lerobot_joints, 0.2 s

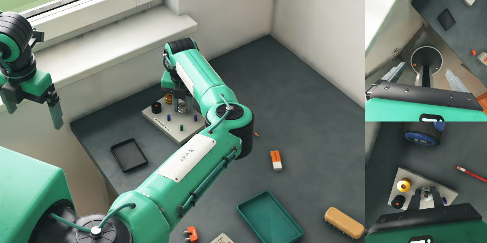R joints 81 14 -95 56 -93 79 -149, 741 -92 30, 0 0 -100, 21 -98 0, 30. L joints 155 21 -124 131 -40 58 -105, 340 72 319, 0 0 -100, 0 -100 0, 110. Torso joints 635. Camera -228 -544 1109, 62 29 -73, 40 -91 -2
{"right_j1.pos": 81.1, "right_j2.pos": 13.8, "right_j3.pos": -95.3, "right_j4.pos": 56.3, "right_j5.pos": -93.4, "right_j6.pos": 78.8, "right_j7.pos": -148.9, "right_grip.pos": 27, "left_j1.pos": 154.8, "left_j2.pos": 21.3, "left_j3.pos": -124.1, "left_j4.pos": 131.4, "left_j5.pos": -39.5, "left_j6.pos": 57.8, "left_j7.pos": -104.5, "left_grip.pos": 100, "t1.pos": 635.2}

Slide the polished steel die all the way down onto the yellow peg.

{"right_j1.pos": 81.0, "right_j2.pos": 13.9, "right_j3.pos": -95.3, "right_j4.pos": 56.5, "right_j5.pos": -93.4, "right_j6.pos": 78.7, "right_j7.pos": -148.7, "right_grip.pos": 42, "left_j1.pos": 154.8, "left_j2.pos": 21.3, "left_j3.pos": -124.1, "left_j4.pos": 131.4, "left_j5.pos": -39.5, "left_j6.pos": 57.8, "left_j7.pos": -104.5, "left_grip.pos": 100, "t1.pos": 635.0}
